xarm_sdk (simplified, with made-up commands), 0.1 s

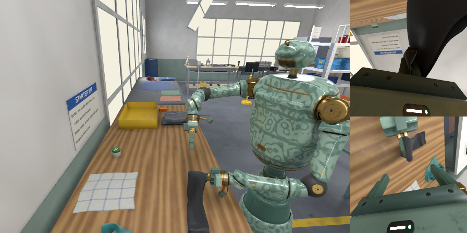R 555 -39 1053, 22 47 -85, 37 77 52, 110. L 563 31 933, 90 -44 -2, 42 83 36, 4. Base. Camera 911 684 1518, -33 -87 -36, -94 34 2
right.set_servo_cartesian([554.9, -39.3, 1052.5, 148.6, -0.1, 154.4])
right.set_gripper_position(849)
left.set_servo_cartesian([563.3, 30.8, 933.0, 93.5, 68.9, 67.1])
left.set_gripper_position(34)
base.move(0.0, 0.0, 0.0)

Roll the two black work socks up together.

left.set_servo_cartesian([562.5, 29.1, 938.2, 89.8, 63.8, 63.2])
left.set_gripper_position(1)
base.move(-0.2, 0.0, 0.0)
